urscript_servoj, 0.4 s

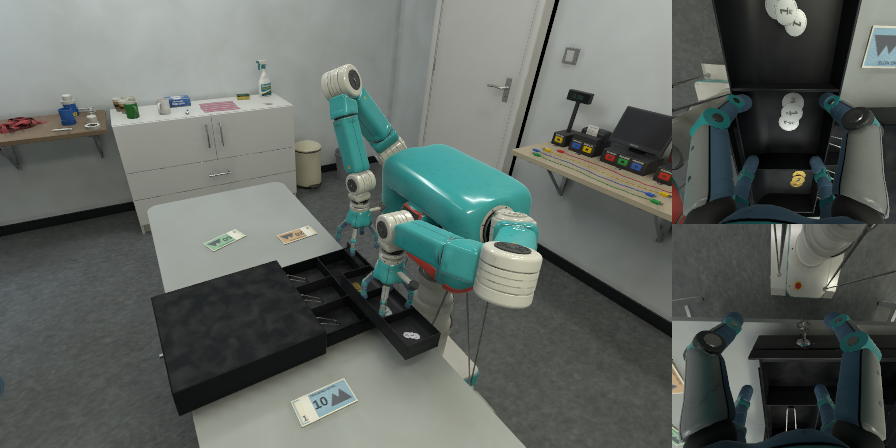R joints 147 34 -130 144 108 -25 56, 246 -129 102, 0 0 -100, 67 75 0, 114, tips 0 -63 124, 62 0 124, 0 64 124, -65 0 123. L joints 103 64 -85 134 -79 78 138, 332 181 141, 3 2 -100, 67 74 3, 97, tips 0 56 124, 53 0 125, 0 -54 125, -55 0 125. Torso joints 330. Base. Camera 780 798 824, -37 -77 -52, -90 43 2
servoj([2.5730, 0.5938, -2.2697, 2.5154, 1.8890, -0.4369, 0.9745]) # right
rq_move(25) # right
set_thumb([0.000, -0.063, 0.124]) # right
set_index([0.062, 0.000, 0.124]) # right
set_middle([0.000, 0.064, 0.124]) # right
set_ring([-0.065, 0.000, 0.123]) # right
servoj([1.8030, 1.1169, -1.4879, 2.3435, -1.3818, 1.3589, 2.4072]) # left
rq_move(60) # left
set_thumb([0.000, 0.056, 0.124]) # left
set_index([0.053, 0.000, 0.125]) # left
set_middle([0.000, -0.054, 0.125]) # left
set_ring([-0.055, 0.000, 0.125]) # left
set_torso([0.330])
set_base([0.000, 0.000, 0.0000])

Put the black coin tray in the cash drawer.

servoj([2.3314, 1.0393, -2.2478, 2.3962, 1.8461, -0.8006, 0.5110]) # right
rq_move(0) # right
set_thumb([0.000, -0.073, 0.123]) # right
set_index([0.073, 0.000, 0.123]) # right
set_middle([0.000, 0.073, 0.123]) # right
set_ring([-0.073, 0.000, 0.123]) # right
servoj([1.8970, 0.7397, -1.4733, 2.1828, -1.3937, 1.3647, 2.6470]) # left
rq_move(0) # left
set_thumb([0.000, 0.084, 0.115]) # left
set_index([0.074, 0.000, 0.120]) # left
set_middle([0.000, -0.074, 0.120]) # left
set_ring([-0.074, 0.000, 0.120]) # left
set_torso([0.329])
